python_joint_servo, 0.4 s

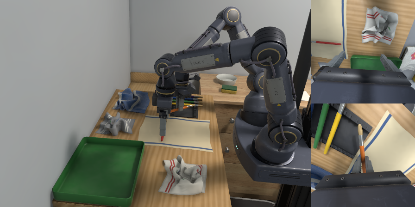R joints -7 33 13 104 -32 55 2, 441 -114 66, 0 0 -100, -61 79 0, 12. L joints -7 24 -1 88 -21 72 13, 486 224 174, 0 0 -100, 0 100 0, 110. Torso joints 485. Base. Camera 418 1105 706, 10 -88 -46, -99 -13 2
right.servo_j([-0.126, 0.575, 0.219, 1.819, -0.567, 0.953, 0.041])
right.gripper.move(0.012)
left.servo_j([-0.125, 0.411, -0.015, 1.528, -0.359, 1.261, 0.231])
left.gripper.move(0.110)
torso.move(0.485)
base.move(0.000, 0.000, 0.000)

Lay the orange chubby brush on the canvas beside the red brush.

right.servo_j([-0.154, 0.656, 0.284, 1.742, -0.601, 1.000, -0.151])
right.gripper.move(0.009)
